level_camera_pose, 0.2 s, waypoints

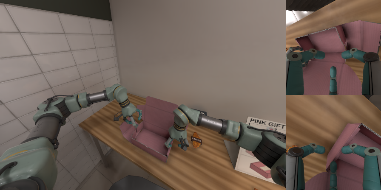R 185 546 332, -1 100 1, -87 -1 50, 46, tips 0 -31 133, 27 16 133, -27 16 133. L -44 478 429, 38 92 -11, -89 39 25, 46, tips 0 31 133, 27 -16 132, -27 -16 133. Base. Camera 1426, 0 52 85, 100 0 0
R546636333499600501413499550046t500500500i500500500m500500500 L489620357538592489411539525046t500500500i500500500m500500500 B500500500

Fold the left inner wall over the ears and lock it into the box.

R546639333500600500414500550056i506506504m493502504 L477618366543589483417546532046m501500500
